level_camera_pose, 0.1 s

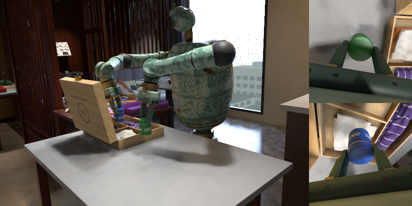R -194 295 1251, 28 96 -10, 32 0 95, 50. L -51 289 1044, -19 97 -12, -49 1 87, 50. Base. Camera 437, -1 21 98, 100 5 0
R451574563528596490532500595050 L487572511481597488451501587050 B500500500

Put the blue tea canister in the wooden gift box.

R452574563527596490532500595040 L487572511480597488451500587040 B501498498
